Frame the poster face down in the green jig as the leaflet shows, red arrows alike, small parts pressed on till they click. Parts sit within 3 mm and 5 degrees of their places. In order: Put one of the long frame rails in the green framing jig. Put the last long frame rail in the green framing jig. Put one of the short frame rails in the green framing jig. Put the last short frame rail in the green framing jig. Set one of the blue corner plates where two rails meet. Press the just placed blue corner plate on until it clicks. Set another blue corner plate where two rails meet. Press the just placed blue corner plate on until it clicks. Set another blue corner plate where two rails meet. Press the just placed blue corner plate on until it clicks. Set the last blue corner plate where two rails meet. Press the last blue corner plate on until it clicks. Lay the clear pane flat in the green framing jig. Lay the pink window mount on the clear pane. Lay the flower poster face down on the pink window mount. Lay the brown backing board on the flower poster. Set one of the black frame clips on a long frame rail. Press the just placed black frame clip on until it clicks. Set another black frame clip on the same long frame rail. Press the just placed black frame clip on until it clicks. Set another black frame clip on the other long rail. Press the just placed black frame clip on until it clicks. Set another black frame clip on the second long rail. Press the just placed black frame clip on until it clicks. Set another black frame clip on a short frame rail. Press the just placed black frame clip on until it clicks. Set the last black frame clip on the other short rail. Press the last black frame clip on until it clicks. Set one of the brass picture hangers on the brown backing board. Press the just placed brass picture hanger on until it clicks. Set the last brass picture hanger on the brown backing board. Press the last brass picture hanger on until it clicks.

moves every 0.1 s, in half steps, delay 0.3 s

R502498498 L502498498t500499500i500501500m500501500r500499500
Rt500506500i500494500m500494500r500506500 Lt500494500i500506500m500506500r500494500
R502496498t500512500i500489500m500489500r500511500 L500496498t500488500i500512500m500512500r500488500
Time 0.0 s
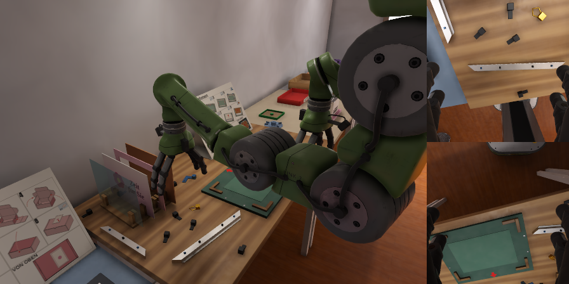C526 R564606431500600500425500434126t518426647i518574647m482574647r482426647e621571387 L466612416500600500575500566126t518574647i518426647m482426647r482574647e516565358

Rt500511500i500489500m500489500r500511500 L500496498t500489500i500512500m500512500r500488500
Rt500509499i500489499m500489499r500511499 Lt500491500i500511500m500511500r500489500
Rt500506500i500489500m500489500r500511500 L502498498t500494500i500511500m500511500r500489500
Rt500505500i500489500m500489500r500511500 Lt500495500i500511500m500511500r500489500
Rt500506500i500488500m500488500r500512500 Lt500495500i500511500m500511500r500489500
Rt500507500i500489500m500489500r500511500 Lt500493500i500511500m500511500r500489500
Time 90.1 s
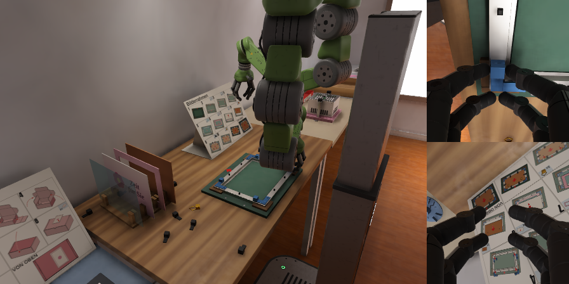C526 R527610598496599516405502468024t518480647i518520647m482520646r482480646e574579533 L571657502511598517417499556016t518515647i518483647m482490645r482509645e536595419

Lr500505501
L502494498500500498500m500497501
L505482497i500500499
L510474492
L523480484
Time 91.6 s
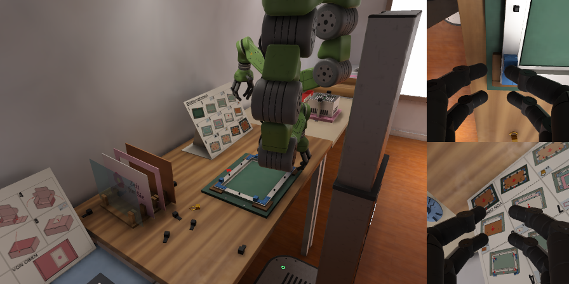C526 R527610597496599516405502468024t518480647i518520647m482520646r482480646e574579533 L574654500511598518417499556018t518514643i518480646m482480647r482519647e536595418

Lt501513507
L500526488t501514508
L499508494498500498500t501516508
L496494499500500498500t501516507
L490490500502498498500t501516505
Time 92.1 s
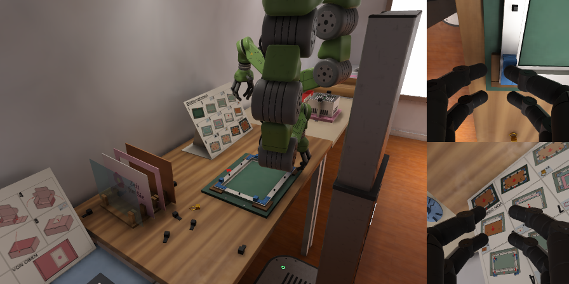C526 R527610598496599516405502468024t518480647i518520647m482520646r482480646e574579533 L574654500510598518417498556018t518514643i518480646m482480647r482519647e536595419

L476486500502494498500t500502501i500502500m500502500r500498500
L450474495500486498500t500491497
L425466489498478498500t499489497
L403466483496472499500
L392468481496468501500t500497499e514480466
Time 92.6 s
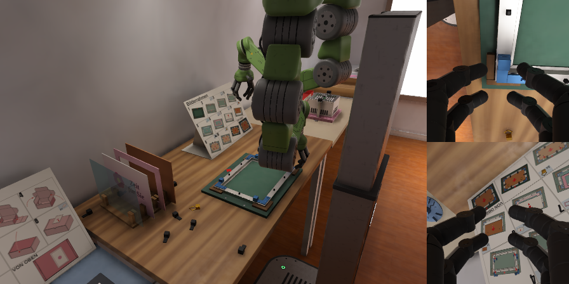C526 R527610598496599516405502468024t518480647i518520647m482520646r482480646e574579533 L570651500509598518415498553030t519526650i518481646m482481647r482519647e535595418

L388468478495466503500
L386464476493464503500
L387462474493464503500
L389460474495464503500
L390458477493464503500
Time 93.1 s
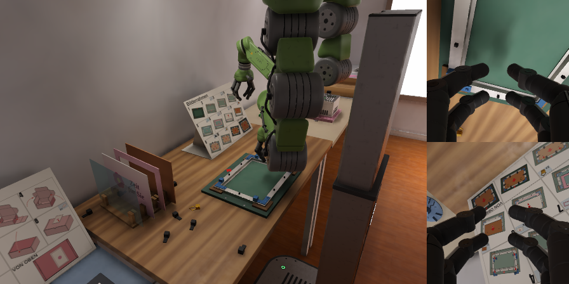C526 R527610598496599516405502468024t518480647i518520647m482520646r482480646e574578533 L542642495505598517404501527020t519518647i518482646m482482647r482518646e538590409

L388458476494464501500
L388458478494464501500
L388460480491464503500
L385460482491466503500
L386460480494468501500
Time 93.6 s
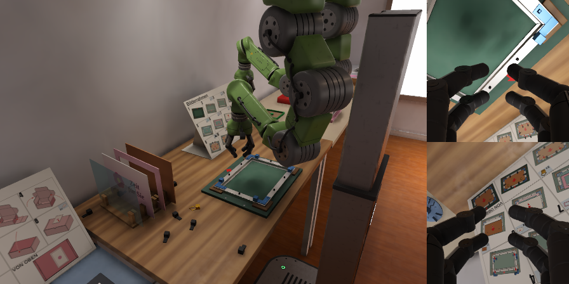C526 R527610598496599516405502468024t518480647i518520647m482520646r482480646e574578533 L512631489501599513400502494019t519517647i518482646m482482647r482518646e545587412

L386462478494470501500
L385464474494470501500
L386466468496472501500
L387470464496474499500
L389474460496476499500
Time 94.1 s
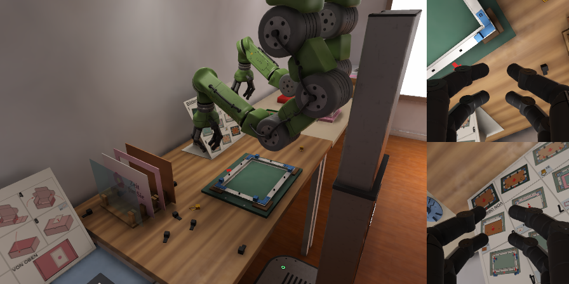C526 R527610598496599516405502468024t518480647i518520647m482520646r482480646e574578533 L480621483498600507407501464019t519517647i518482646m482482647r482518646e537583428

L390476456498478502500
L391480450498480502500
Re498502502 L392486446498480500500e421470510
L392490444498480500500
L395494441498480500500
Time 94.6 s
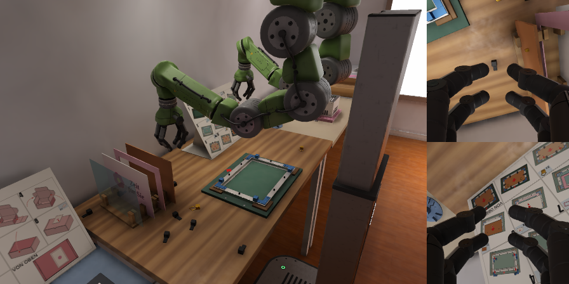C526 R527610598496599516405502468024t518480647i518520647m482520646r482480646e575578533 L450614472499600504417501444019t519517647i518482646m482482647r482518646e518576437

L397498437498480500500
L400500436498480500500
L406504437498482500500
L419506441498484502500
L443504457500488502500
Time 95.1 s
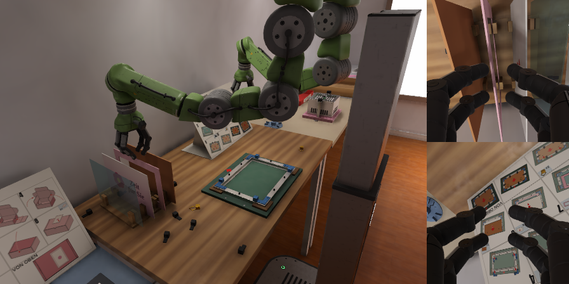C526 R527610598496599516405502468024t518480647i518520647m482520646r482480646e575578533 L421613456501600502429503429019t519517647i518482646m482482647r482518646e496569437

L466500476500492502500
L488498490
hold
hold
hold
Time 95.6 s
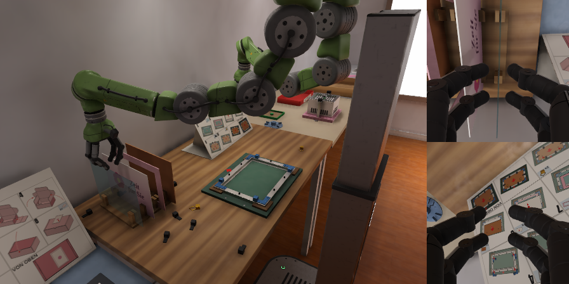C526 R527610597496599516405502468024t518480647i518520647m482520646r482480646e575578533 L404614444502600502438503421019t519517647i518482646m482482647r482518646e479563434

hold
L502512500
L502526500
L504530501
L504528501500500502500t500497500i500502500m500503500r500497500
